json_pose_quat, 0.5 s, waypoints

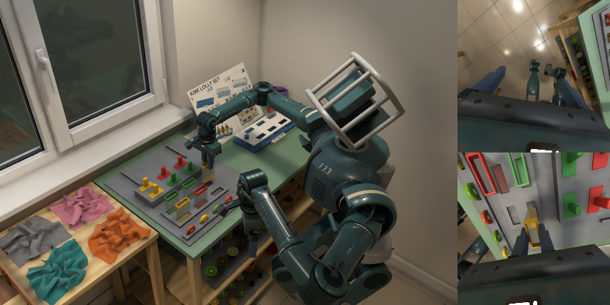R 471 -296 121, 0 0 -100, 71 -71 0, 21. L 363 206 249, 0 0 -100, 0 -100 0, 110. Base. Camera 485 976 1136, -6 -80 -60, -100 7 0
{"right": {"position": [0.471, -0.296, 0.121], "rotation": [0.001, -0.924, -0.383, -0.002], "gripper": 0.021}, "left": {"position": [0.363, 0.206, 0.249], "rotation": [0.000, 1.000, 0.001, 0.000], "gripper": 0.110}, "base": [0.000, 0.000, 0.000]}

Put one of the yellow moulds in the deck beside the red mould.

{"right": {"position": [0.347, -0.429, 0.138], "rotation": [0.002, -0.926, -0.376, -0.001], "gripper": 0.000}, "left": {"position": [0.362, 0.206, 0.249]}}
